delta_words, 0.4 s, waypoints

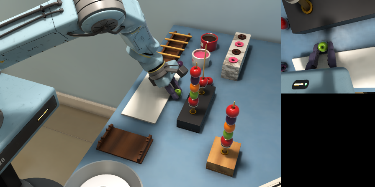R 75 723 771, 50 83 -23, -42 0 -91, 23. Camera 740, -4 68 73, 100 5 0

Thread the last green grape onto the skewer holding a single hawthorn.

R right 5 up 73 near 1 cw 5 close 1
